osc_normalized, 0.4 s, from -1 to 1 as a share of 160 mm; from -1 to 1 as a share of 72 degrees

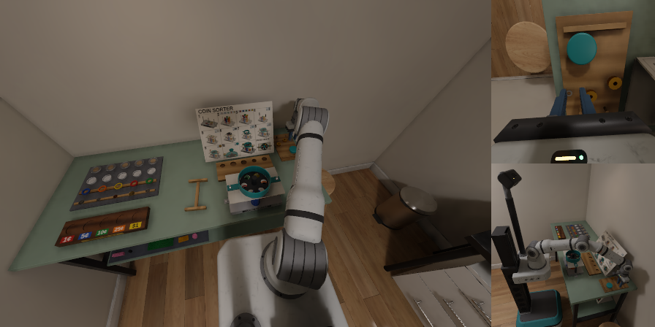R 735 -265 49, -1 0 -100, -10 100 0, 24. Base. Camera 0 139 748, 63 -9 -77, -14 -99 0

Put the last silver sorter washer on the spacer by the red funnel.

[0.081, -0.047, -0.034, 0.001, -0.001, -0.004, 0.56, 0.000, 0.000, 0.000]
